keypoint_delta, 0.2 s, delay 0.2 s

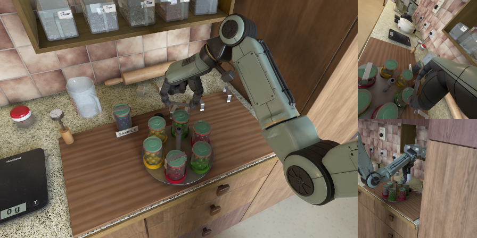R 22 479 520, 0 100 1, -99 0 15, 37, tips 19 19 148, 20 95 150, 8 54 76, -13 52 68. Base. Camera 654, 3 73 69, 100 -4 0

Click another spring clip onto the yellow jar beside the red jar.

R453489438485500513515500483t502526495i503474496m500500500r500500500 B500500500
